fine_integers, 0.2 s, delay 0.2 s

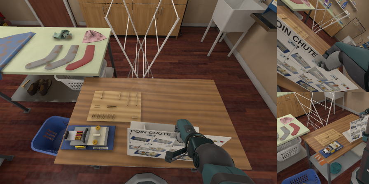R 120 374 307, 0 0 -100, 20 98 0, 0, tips 15 40 123, 20 51 124, 5 53 125. Base. Head 85 55. Camera -56 246 825, 5 57 -82, 100 -9 0
11970,37418,30662,3130,31229,-20,0,1500,3954,12343,1979,5134,12436,480,5274,12472,0,0,0,14824,9582

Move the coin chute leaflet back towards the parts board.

12136,37354,30745,3149,31216,-14,41,1831,6480,11128,1918,3443,11618,480,4456,12056,-4324,-139,669,14808,9585
